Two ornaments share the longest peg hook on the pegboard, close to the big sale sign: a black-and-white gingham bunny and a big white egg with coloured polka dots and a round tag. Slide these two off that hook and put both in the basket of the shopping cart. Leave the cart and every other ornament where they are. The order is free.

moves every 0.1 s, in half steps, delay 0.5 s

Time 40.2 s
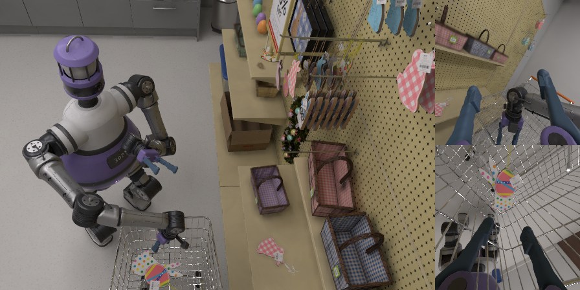C554 R470873385470595493433474430050e411795385 L476803432575487435445432451100e462873510

R502480499
hold
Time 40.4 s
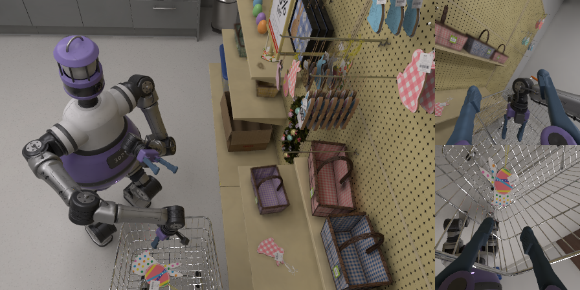C554 R470862385470595493433474430050e410789385 L476803432575487435445432451100e462873510

hold
hold
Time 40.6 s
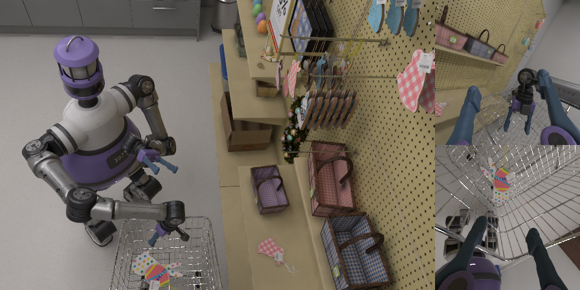C554 R470852385470595493433474430085e408784385 L476803432575487435445432451100e462873510

hold
hold
